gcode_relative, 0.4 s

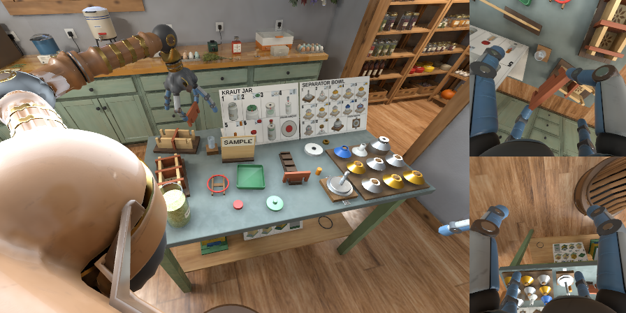R 584 -344 231, 0 0 -100, 0 100 0, 195, tips 0 -110 179, 109 0 179, 0 109 179, -109 0 179. L 589 672 246, 16 -5 -99, -91 -39 -12, 105, tips 0 62 178, 116 0 176, 0 -63 178, -122 0 175. Base. Head 37 44. Camera 101 51 689, 57 44 -70, 61 -79 0

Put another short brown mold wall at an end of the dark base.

T2 G91 G1 X-12.7 Y44.1 Z-48.4 A-1.3 B-0.7 C9.2 S90.9
